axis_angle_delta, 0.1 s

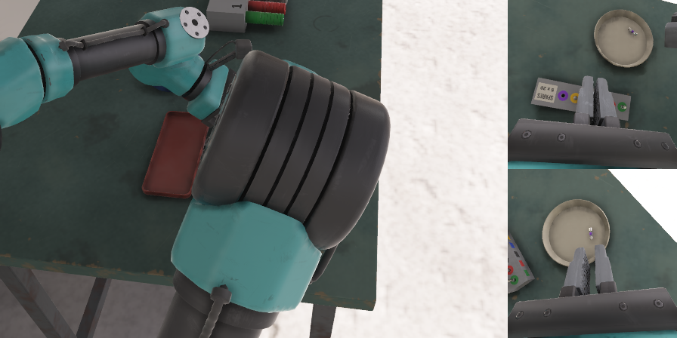R 636 -345 58, 62 -35 -70, -48 -88 1, 11. L 751 -230 65, 1 -74 -67, -100 -2 0, 4. Camera 68 -380 804, 61 13 -78, 17 -99 -3

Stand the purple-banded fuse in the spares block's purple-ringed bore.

right position: 0.5 -0.2 -0.1; rotation: -0.01 0.04 -1.00 0.2
left position: 0.0 0.0 -0.1; gripper: 0.0
